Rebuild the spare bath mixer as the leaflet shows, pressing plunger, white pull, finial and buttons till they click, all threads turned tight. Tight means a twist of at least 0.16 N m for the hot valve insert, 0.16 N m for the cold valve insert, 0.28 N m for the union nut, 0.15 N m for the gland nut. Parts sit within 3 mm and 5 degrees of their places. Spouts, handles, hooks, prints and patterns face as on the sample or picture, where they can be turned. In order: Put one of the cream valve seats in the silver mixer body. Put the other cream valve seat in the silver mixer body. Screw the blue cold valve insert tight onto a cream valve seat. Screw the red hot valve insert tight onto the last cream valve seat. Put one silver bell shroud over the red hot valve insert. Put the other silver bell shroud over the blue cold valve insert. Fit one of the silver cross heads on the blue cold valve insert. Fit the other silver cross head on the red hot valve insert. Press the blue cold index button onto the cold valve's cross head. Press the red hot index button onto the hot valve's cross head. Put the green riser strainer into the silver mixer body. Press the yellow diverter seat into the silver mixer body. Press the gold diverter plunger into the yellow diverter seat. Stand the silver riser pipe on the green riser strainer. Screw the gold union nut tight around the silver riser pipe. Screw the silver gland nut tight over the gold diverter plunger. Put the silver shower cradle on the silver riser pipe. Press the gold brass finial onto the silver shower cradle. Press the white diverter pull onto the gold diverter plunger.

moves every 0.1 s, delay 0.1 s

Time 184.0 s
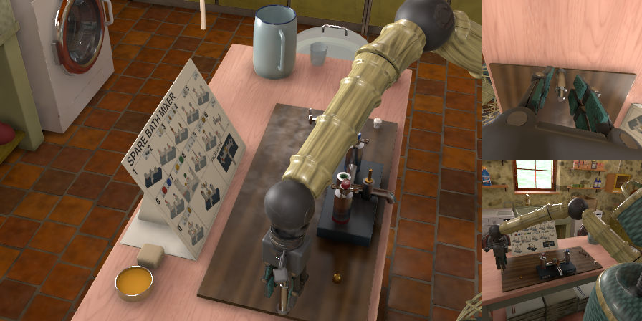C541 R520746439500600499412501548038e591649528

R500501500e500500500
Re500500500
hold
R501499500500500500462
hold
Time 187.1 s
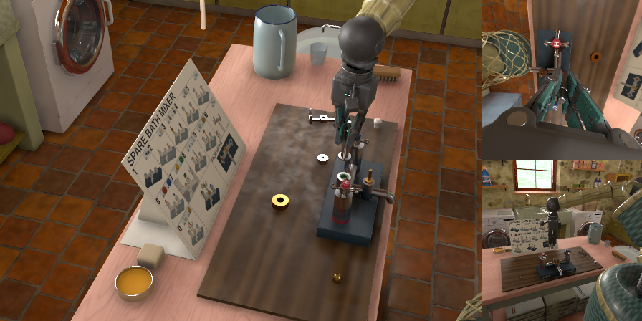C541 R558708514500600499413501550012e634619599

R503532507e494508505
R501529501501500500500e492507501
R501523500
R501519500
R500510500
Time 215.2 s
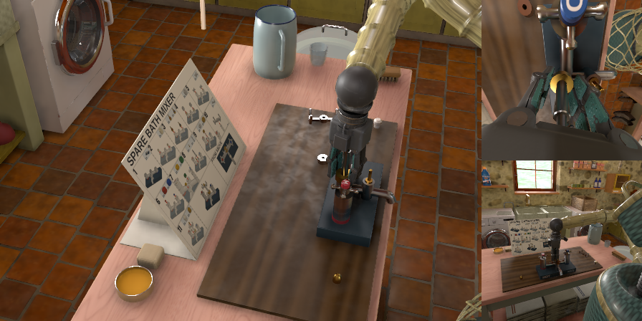C541 R559738517500600499582499443038e612666624

hold
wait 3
R500500500500521500500e501495498
R500500500500543500500
R500500500500552500500e504485495
R500500500501553500500
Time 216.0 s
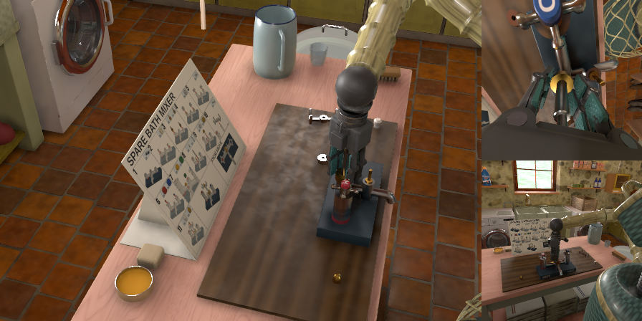C541 R559738517500600499561499421037e613664623

R500500500501553500500e504484494
R500500500500552500500
R500500500500552500500e505484493
R500500500500553500500
R500500499500553500500e506481491
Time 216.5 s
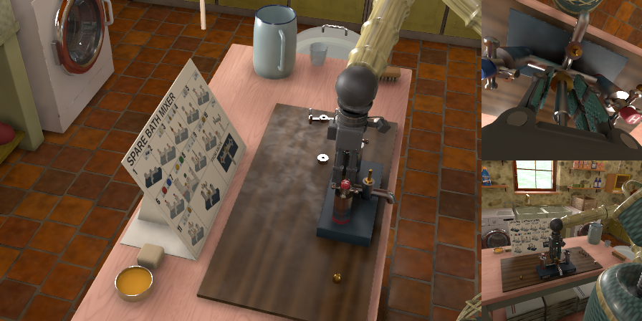C541 R559738517500600499468499405037e615655620

R500501499500554500500
R500501499500554500500e506480489
R500501499500554500500
R500501499500555500500e507478486
R500501499500555500500
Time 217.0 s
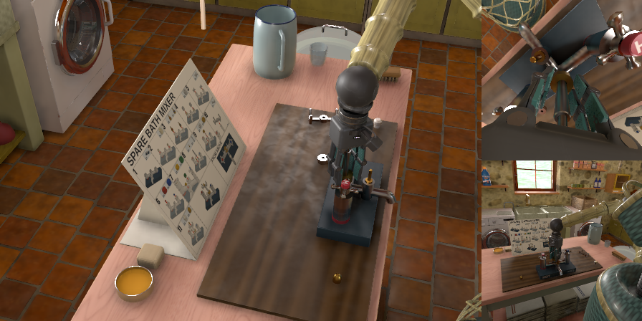C541 R559738517500600499403500476037e619644615

R500501499500555499500e508477483
R500501499500555499500e508477481
R500501499501555499500e508476479
R499501499501555499500
R499501499500555500500e510473474
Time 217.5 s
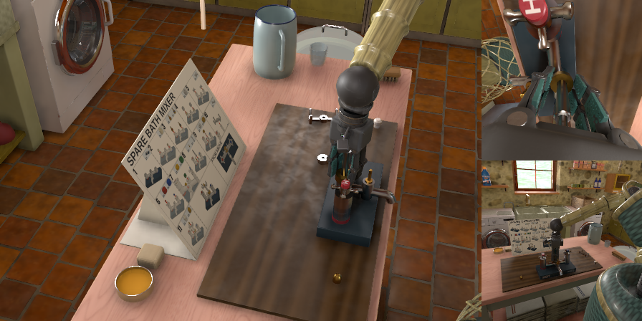C541 R559738517500600499429500571037e624631606

R499501499500554500500
R499501500500555500500e511473470
R499501500500554500500
R499501500501554500500e512475464
R499501500501555500500
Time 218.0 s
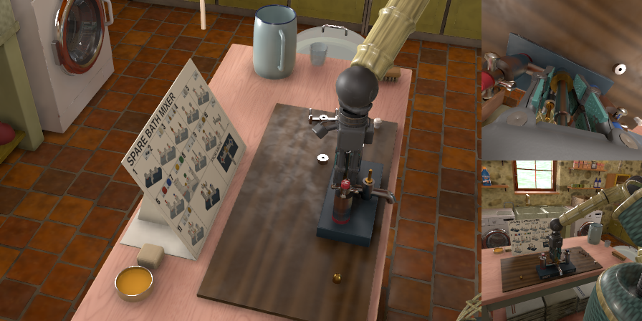C541 R559738517500600499523501597037e630617590

R499501500501549500500
R499501500501539500500e509483467
R500501500501529500500
R500501500501521500500
R500501500501516500500
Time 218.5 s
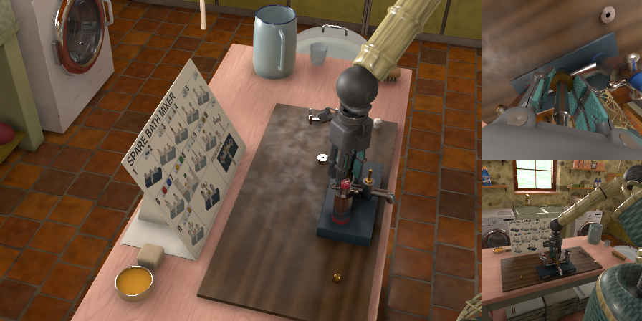C541 R559738517500600499587501550037e636607573

R500501500501512500500
R500501500501509500500e501498493
R500501500500509500500
R500501500500509499500
R500501500500509500500
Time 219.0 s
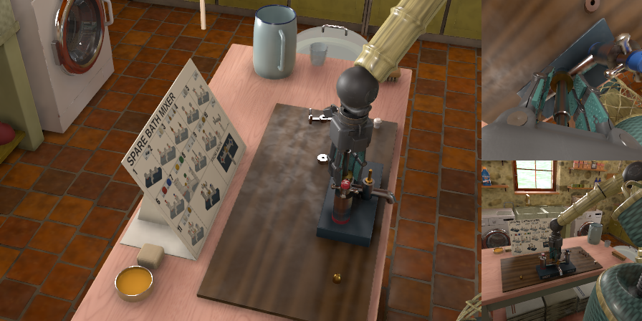C541 R559738517500600499596500528037e638604568

R500501500500509500500
R500501500501509500500
R500501500501509500500
R500501500500510500500
R500501500500509500500
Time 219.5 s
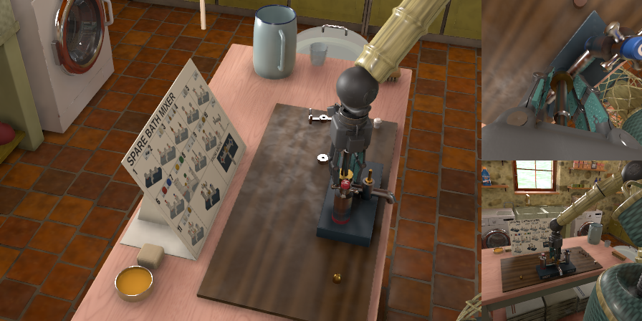C541 R559738517500600499599500512037e639603563

R500500500500500500500
hold
hold
hold
R500500500500498500500
hold
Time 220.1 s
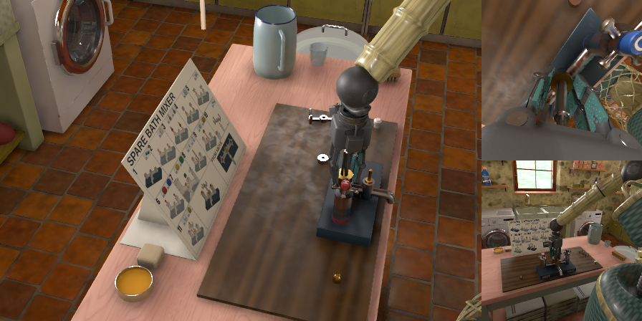C541 R559738517500600499600500508037e640602561

R500500500500501500500
R500500500500506500500
R500500500500509500500
R500500500500510500500
R500500500500508500500
R500500500500506500510
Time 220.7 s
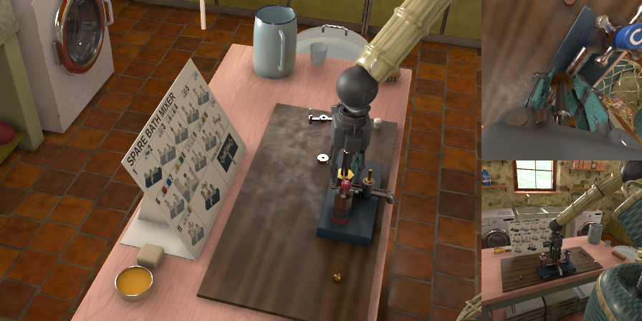C541 R559738517500600499600500499037e640602559

R500500500500504500509
hold
hold
hold
hold
hold
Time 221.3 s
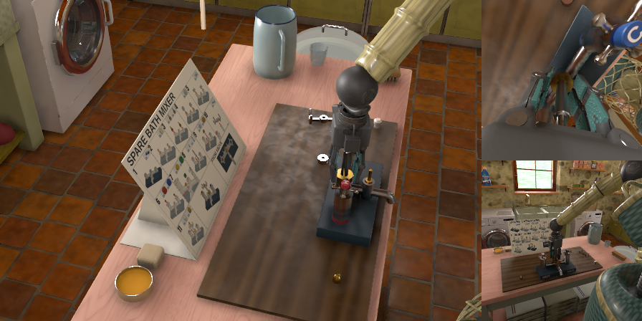C541 R559738517500600499600500496046e641601558

hold
hold
hold
R500495500
R500488499e506498505
R500481499e509496506
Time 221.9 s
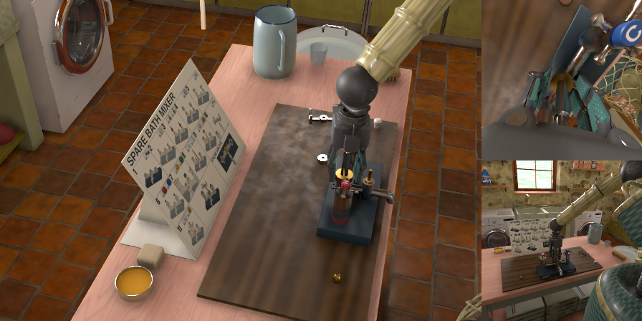C541 R559737517500600499600500495046e641601558

R500477500e512494505
R500473500e514493505
R501471500500497500500e514494508
R501471500500484500500e510499520
R500471500500469500500e505505533
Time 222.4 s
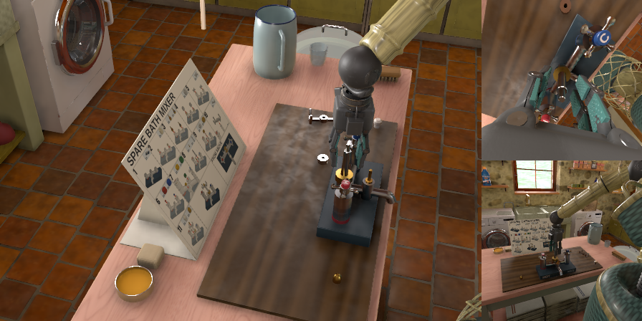C541 R559724517500600499600500497046e648598562

R499472502500460500500e501509541
R499473504500458500500e498512543
R498476511500457500500e497516545
R496481519500457500500e496519547
R495489525500458499500e494523548
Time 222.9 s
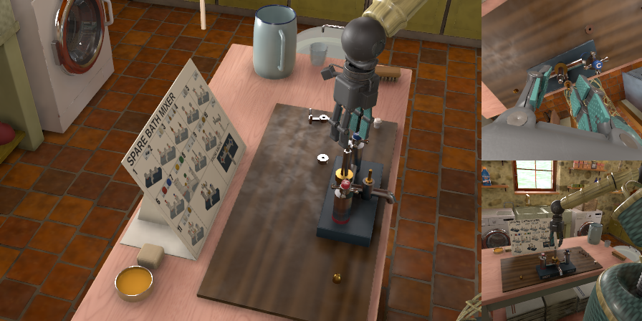C541 R559709519500600499579501562046e649603583

R494494528501458500500e493525546
R494498528501457500500e493527544
R495500527500457500500e494527541
R496506527500458500500e494529538
R495510526500458500500e493530536
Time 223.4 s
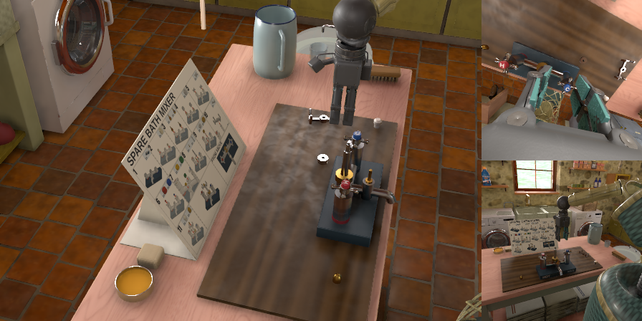C541 R556706534500600499511501599046e646616607

R495515525501457500500e492530533
R496518523501457500500e492530530
R497521519500457500500e493530526
R497522516500458500500e493529523
R497524513500458500500e492529521
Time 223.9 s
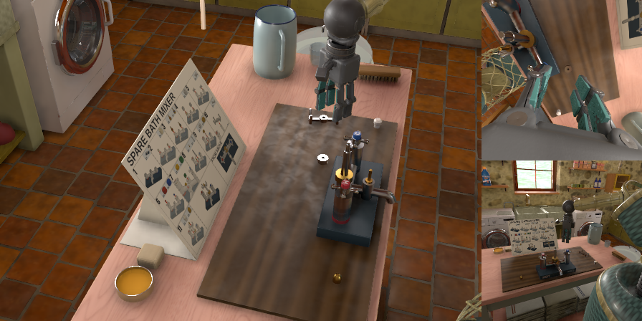C541 R553715547500600499436501577046e642633625

R498526511500457500500e491528519
R499528509500457500500e492527516
R499528507500458500500e492526514
R499528504500458500500e491525512
R499528503500457500500e491524511
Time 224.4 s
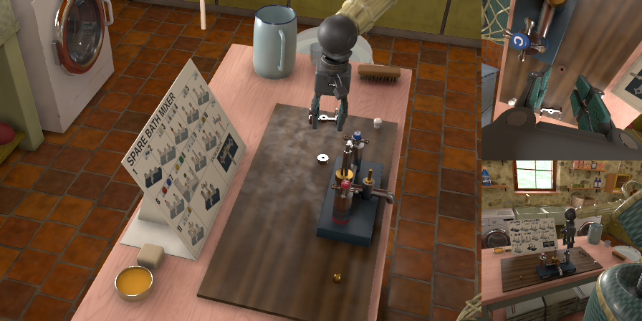C541 R552729553501600499400501508046e637648634

R500529502500457501500e492523509
R501529501500459501500e492522508
R501525500500465500500e493519506
R500521500500474500500e494514504
R500518499500485500500e495510502
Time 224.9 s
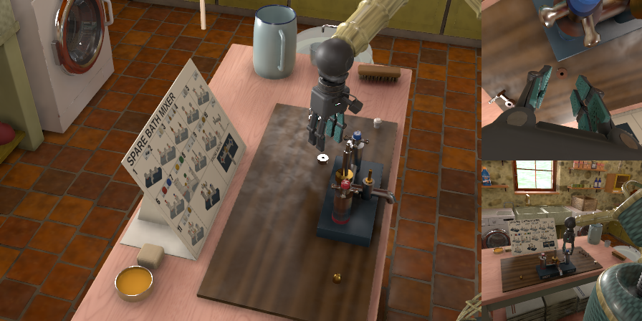C541 R552744554501600500422500438046e633660639

R500514499e496506501
R500512500
R500509500
R501505499
hold
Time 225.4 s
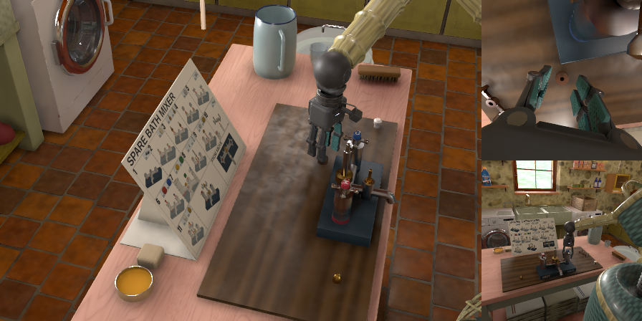C541 R552752554501600500431500428047e630663639

R500500499
hold
R500501500
R500505500
R501510500
R501511499
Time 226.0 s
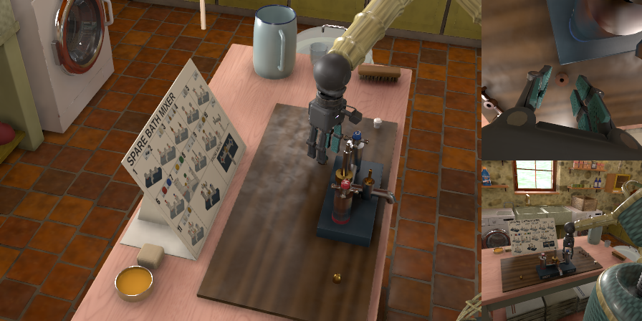C541 R552753554501600500430500428046e630664639

R500508499
R499504500
R500502500
hold
R500500499500501500500
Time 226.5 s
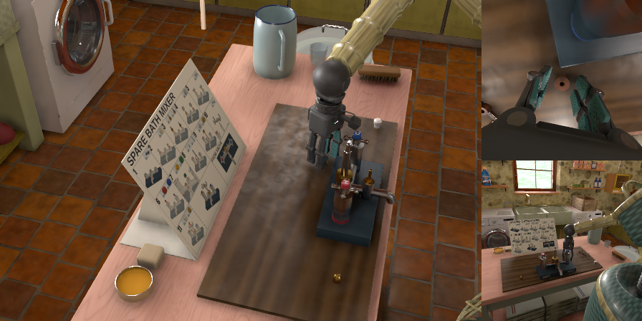C541 R552757554501600500431500428047e629665639

R500500499500501500460
R500500499500500500460
R500500500500500500460
R500500500500500500475
hold
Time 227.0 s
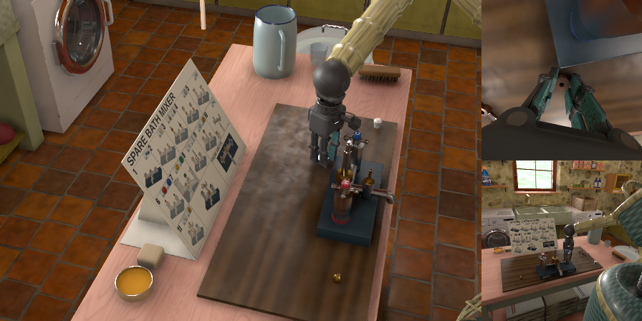C541 R552757554501600500430500429023e629665639

hold
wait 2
R500490499e503499502
R500479499e506495502
R500466500e509489501
R501457500501498500500e510486500
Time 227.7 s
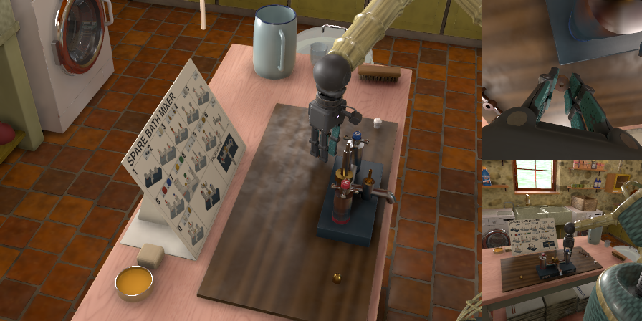C541 R552752554500600499430500429022e630664639

R500451499500485500500
R501449497500472500500
R505451489500466500500
R511455478501465500500e499490493
R515459469501465500500
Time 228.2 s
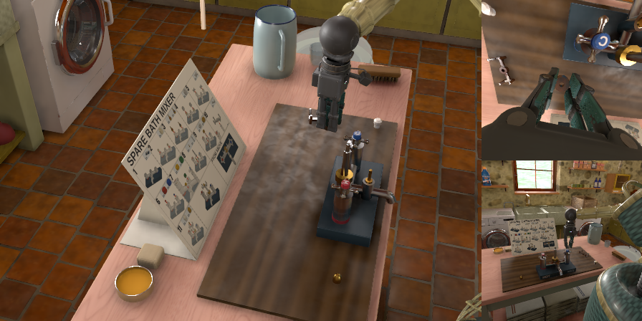C541 R554726551500600499464499407022e635657639

R517465465500465499500
R519469462499464499500
R520473460500465500500e489491485
R521477457500465500500e485493483
R522485456500465499500
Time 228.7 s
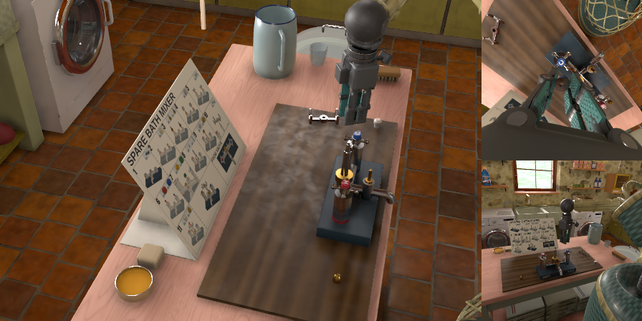C541 R564708531499600500529500404022e631650632

R521502457500465499500
R519518462499465500500
R512529475499469500500e479516492
R506534488499474499500
R501533497499481499500
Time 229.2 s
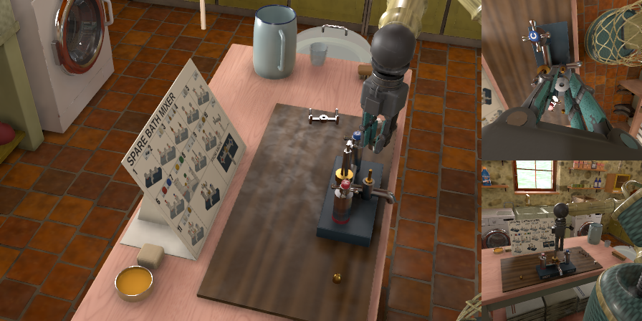C541 R573714513500600500579500439022e621651623

R500528499500488500500
R500522499500494500500
R501517499
R500510501
hold
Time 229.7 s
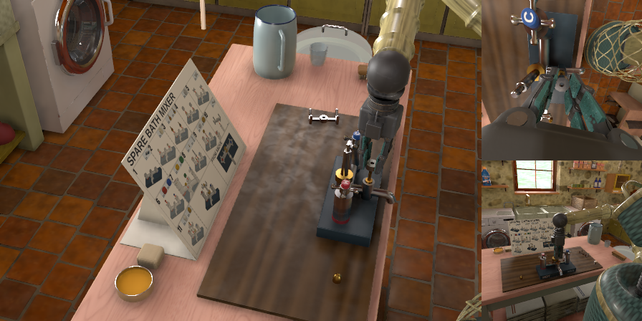C541 R573727513501600500588499453022e617658624

hold
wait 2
R500501499
R500502499
R500503500e498505501
R501504500
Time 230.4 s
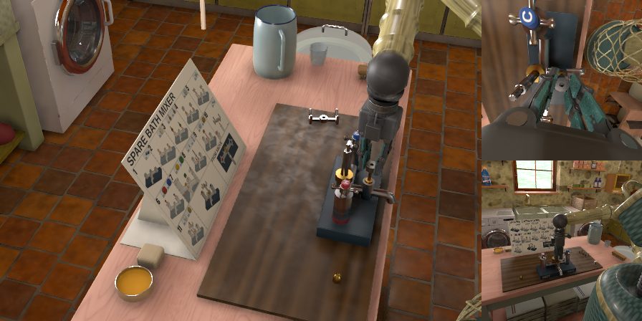C541 R573727513501600500588499453022e617658624

R501506500
R500506499
R500505499
R500505500500500501500
R500506500
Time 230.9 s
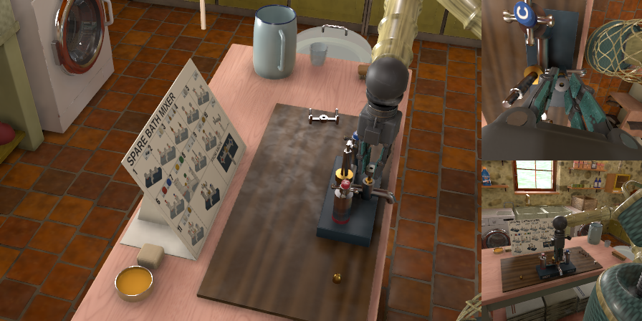C541 R573730513501600500588499453022e616660624

R500505500
R500505500
R501505500
R501505499
R500505499
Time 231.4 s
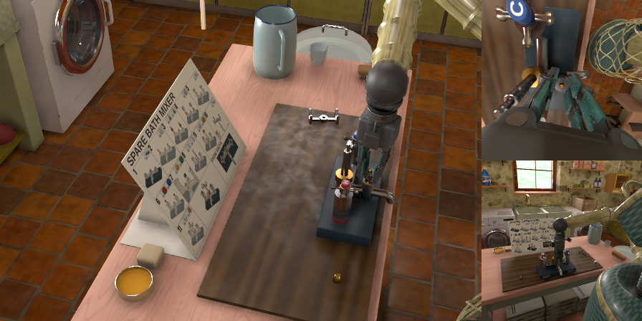C541 R573733513500600500588500453022e615661624

R500506500
R500506500
R500504500
hold
hold
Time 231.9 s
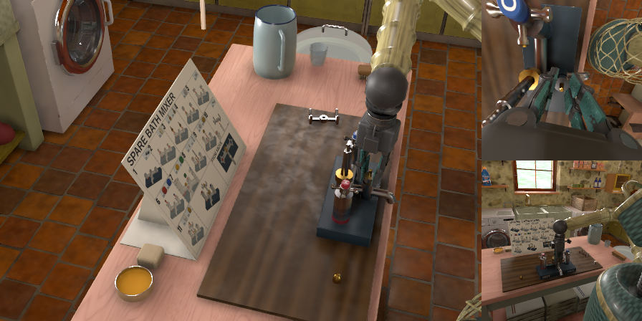C541 R573736513500600500588500453022e615662624

R500502499500523500500e501496498
R500502499500545500500
R500502499500553500500e505484495
R500502499500554500500
R500502499500554500500e506482493
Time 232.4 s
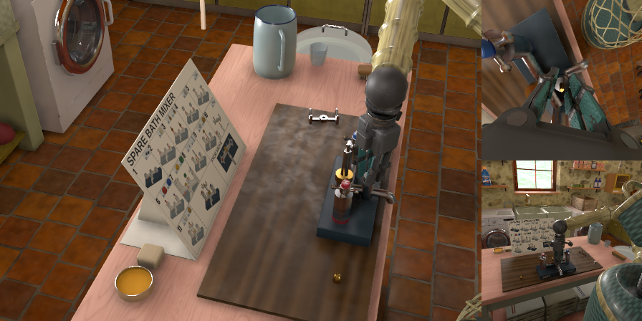C541 R573736513500600500544500410022e616657623

R500501499500555500500
R500502499500554500500e507481492
R500502499500555500500
R500502499500554500500e508479490
R500501499500554500500
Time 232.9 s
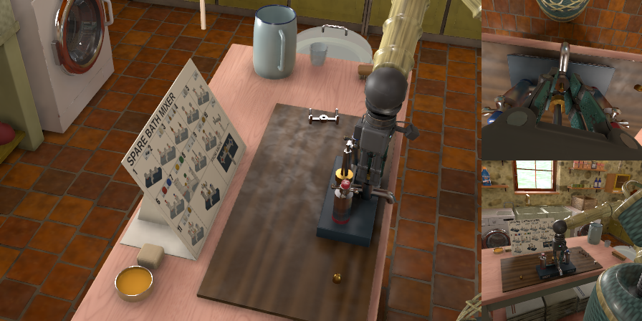C541 R573736513500600500448500415022e620647618

R500501499500555500500e509478487
R500501499500555500500
R500501499500554500500e510476484
R500502499500554500500
R500502499500554500500e511474480
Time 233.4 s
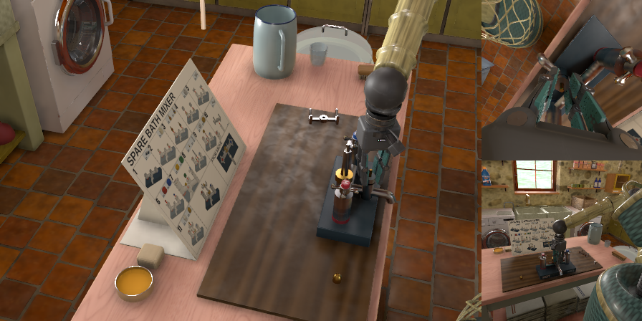C541 R573736513500600500400500499022e626634611

R500502499500554500500
R500502499500554500500e513473475
R500501499500554500500
R500501499500554499500e514472469
R500501499501554499500e514472466
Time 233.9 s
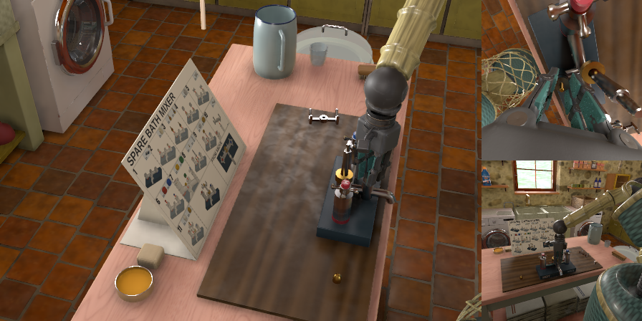C541 R573736513500600499446501584022e633620599

R500501499501554500500
R500501499500554500500e516473460
R500501499501554500500
R500501499501554500500e516477455
R500501499501554500500
